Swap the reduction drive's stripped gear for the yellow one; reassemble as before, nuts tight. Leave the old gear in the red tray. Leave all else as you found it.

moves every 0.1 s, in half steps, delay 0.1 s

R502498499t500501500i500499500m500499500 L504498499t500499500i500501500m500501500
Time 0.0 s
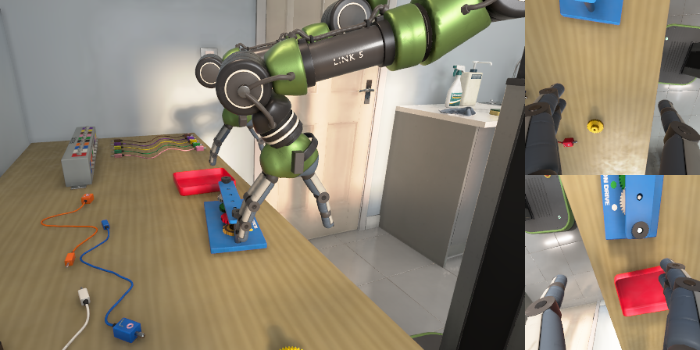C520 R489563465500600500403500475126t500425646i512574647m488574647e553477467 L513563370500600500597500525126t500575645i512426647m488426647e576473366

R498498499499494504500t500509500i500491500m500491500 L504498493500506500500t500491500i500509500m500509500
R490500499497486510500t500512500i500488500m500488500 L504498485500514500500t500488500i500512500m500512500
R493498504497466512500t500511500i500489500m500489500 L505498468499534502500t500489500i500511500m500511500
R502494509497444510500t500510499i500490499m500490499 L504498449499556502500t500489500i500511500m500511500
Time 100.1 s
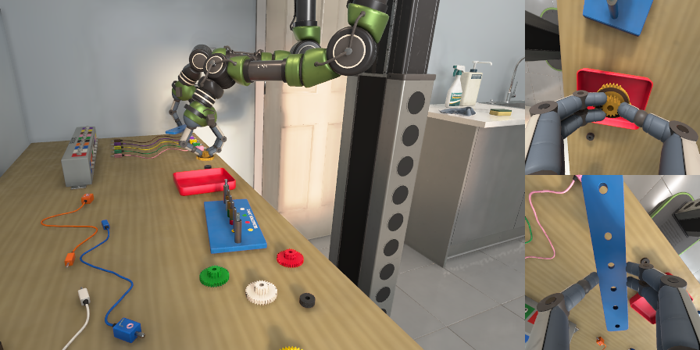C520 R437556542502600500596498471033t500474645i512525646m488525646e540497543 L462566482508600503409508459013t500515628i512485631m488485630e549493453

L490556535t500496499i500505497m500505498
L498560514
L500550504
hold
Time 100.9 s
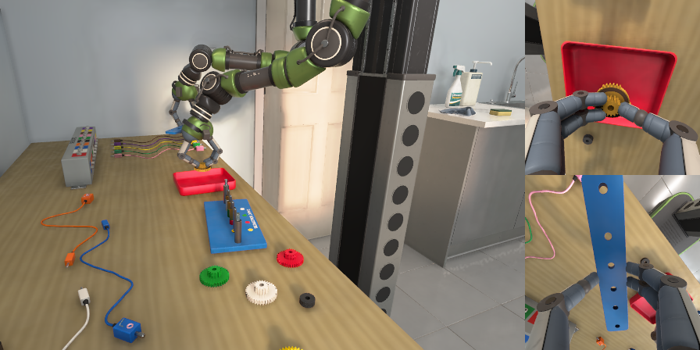C520 R437556542502600499596498471033t500474645i512525646m488525646e540497543 L459577488508600503408508461013t500515629i512485631m488485630e544491457

Ri500484495m500482494
L503502499
L503516499
L503532499
L503550497
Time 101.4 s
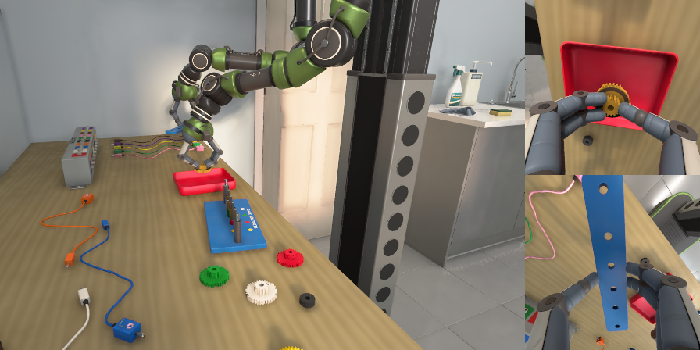C520 R437556542502600499596498471033t500474645i512525646m488525646e540497543 L459579488508600503408508461013t500515629i512485631m488485630e543490457

L505558498501500503500
L505552498
L505538498
L505522498
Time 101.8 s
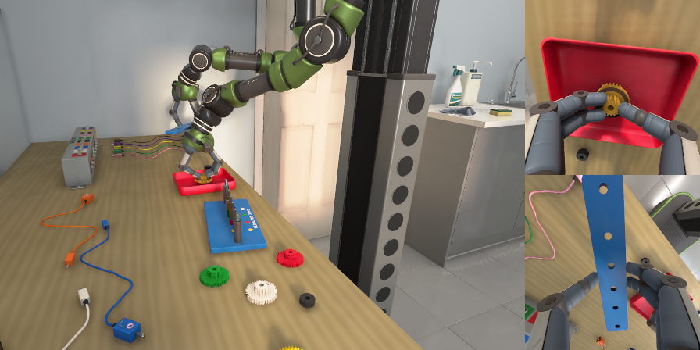C520 R437556542502600499596498471033t500474645i512525646m488525646e540497543 L459587488507600503408508461013t500515629i512485631m488485630e540489458

L503510499
hold
hold
hold
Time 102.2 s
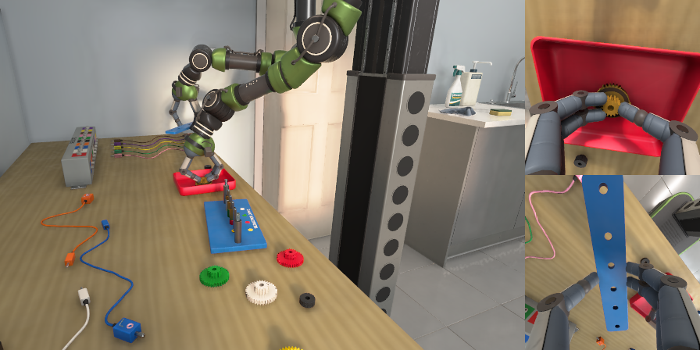C520 R437556542502600499596498471033t500474645i512525646m488525646e540497543 L460589488507600504408507461013t500515629i512485631m488485631e538488459

hold
L503500499500498500500t500498499i500503499m500502499
L503496499t500501500i500501500m500501500
L503478499t500502500i500498500m500498500
L503454497t500503500i500497500m500497500
L505414489t500503500i500495500m500495500
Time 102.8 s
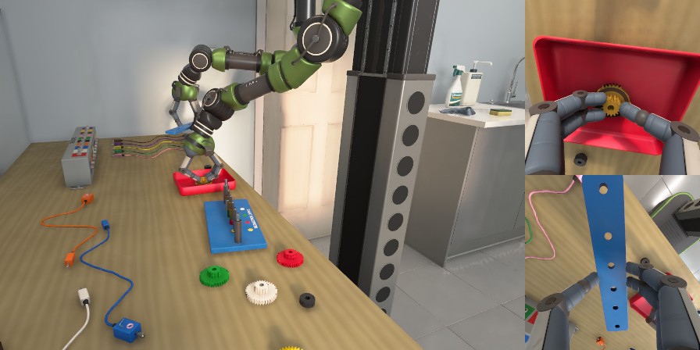C520 R437556542502600499596498471033t500474645i512525646m488525646e540497543 L460587488507600504409508460017t500517629i512483631m488484631e540489458

L509386476500498500500t500505500i500495500m500495500
L524394434500490500500
L541422393500482500500
L554458355498476499500
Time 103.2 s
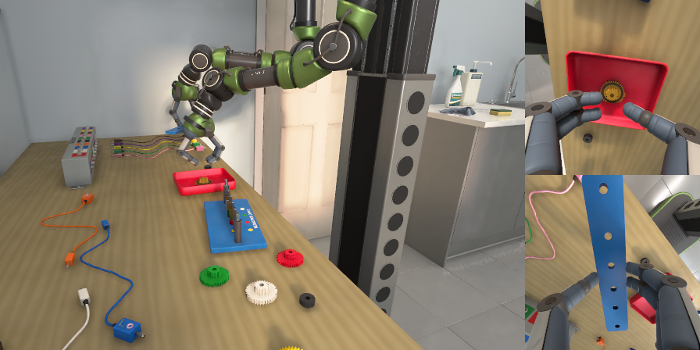C520 R437556542502600499596498471033t500474645i512525646m488525646e540497543 L462572481506600504410507457026t500522629i512479631m488479631e551494451

L559480335498472499500
L560492327498470499500
L561498325500470500500
L561498325500470500500
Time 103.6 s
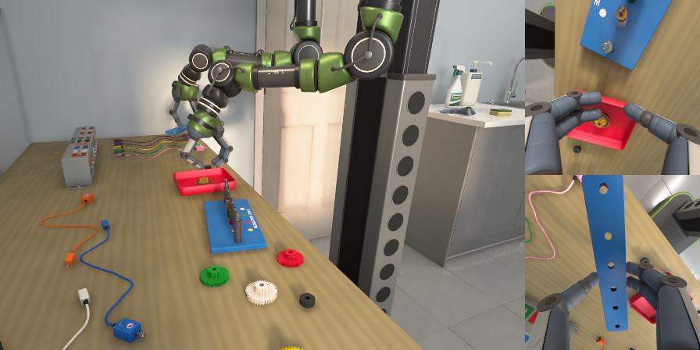C520 R437556542502600499596498471033t500474645i512525646m488525646e540497543 L471569455506600505418508443027t500522629i512478631m488479631e565497443

L563500326500470500500
L561500325498470499500
L563500326498470499500
L561500325498470499500
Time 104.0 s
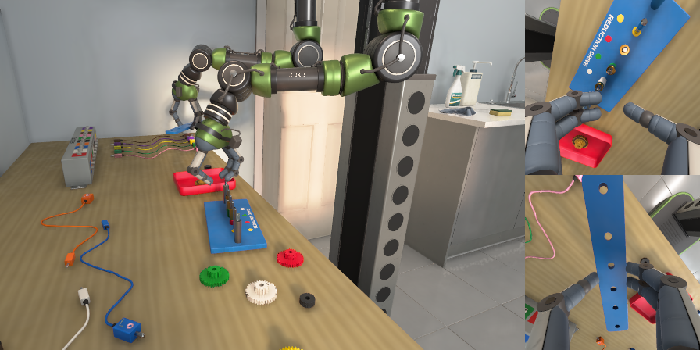C520 R437556542502600499596498471033t500474645i512525646m488525646e540497543 L480569428505600507428508431027t500522629i512478631m488479631e575497441

L561500325498470499500
L561500325498470499500
L561500325498470499500
L561498325498470499500
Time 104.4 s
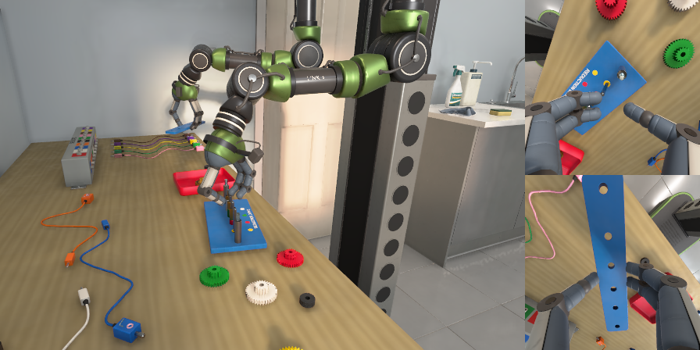C520 R437556542502600499596498471033t500474645i512525646m488525646e540497543 L488569404505600508439509421027t500522629i512478631m488479631e577497441

L559498325498470499500
L562500324498470499500
L560500323498470499500
L562500324498470499500
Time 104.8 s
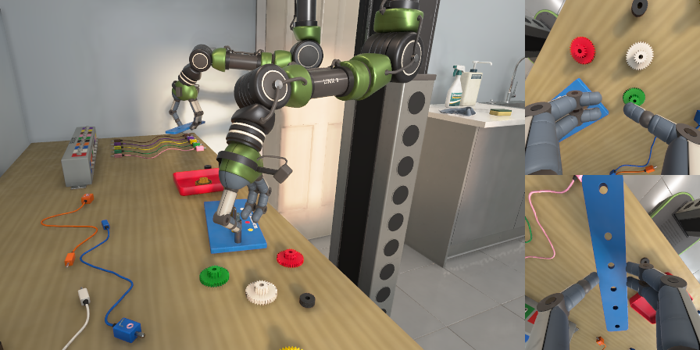C520 R437556542502600499596498471033t500474645i512525646m488525646e540497543 L498569374503600509454509412027t500522629i512478631m488479631e571497438

L562498324498470499500
L562498324498470499500
L560502327498470499500
L553526348498474499500
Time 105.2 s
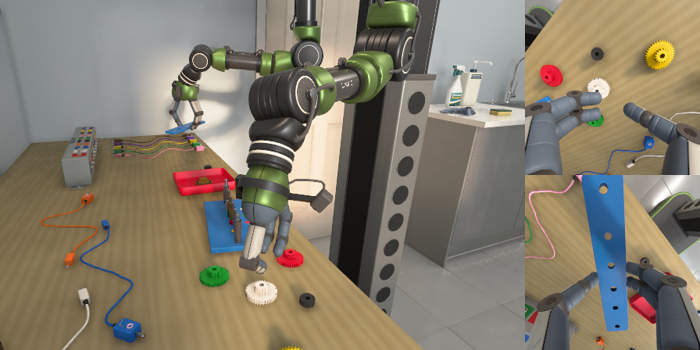C520 R437556542502600499596498471033t500474645i512525646m488525646e540497543 L507569347502600509469509405027t500522629i512478631m488479631e563495426

L542552376498478499500
L528570420
L516568457498492499500
L507548485
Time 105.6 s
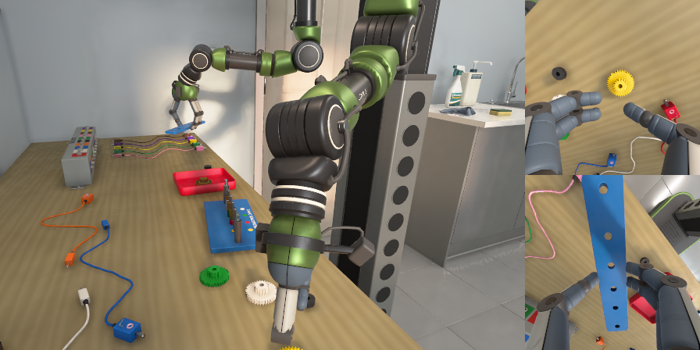C520 R437556542502600500596498471033t500474645i512525646m488525646e540497543 L512578330501600510478510403027t500522629i512478631m488479631e557491412

hold
hold
hold
hold
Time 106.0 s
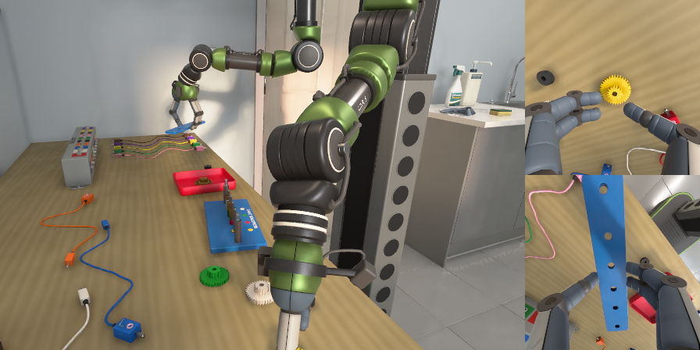C520 R437556542502600500596498471033t500474645i512525646m488525646e540497543 L513582330501600509479509403027t500522629i512478631m488479631e556490411

hold
hold
L503508499
L505518498
L507532494
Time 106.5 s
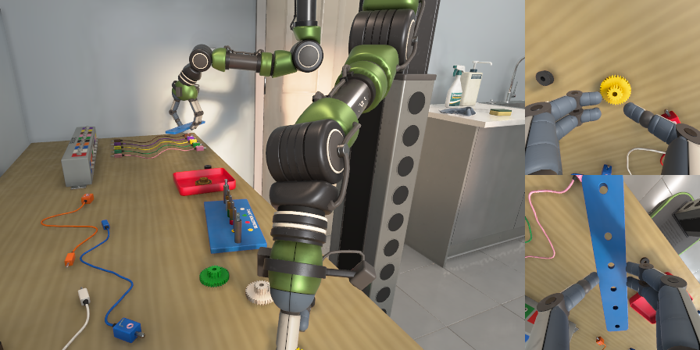C520 R437556542502600500596498471033t500474645i512525646m488525646e540497543 L513583330502600509479509403027t500522629i512478631m488479631e556490410

L507538494
L504538495
L503532499
L502520501
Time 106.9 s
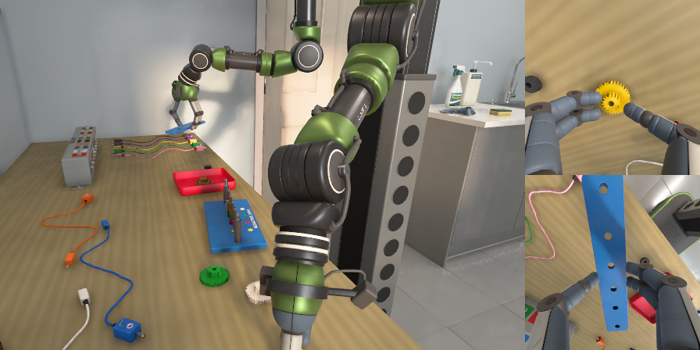C520 R437556542502600500596498471033t500474645i512525646m488525646e540497543 L513589329502600509479509403027t500522629i512478631m488479631e554488406

hold
hold
hold
hold
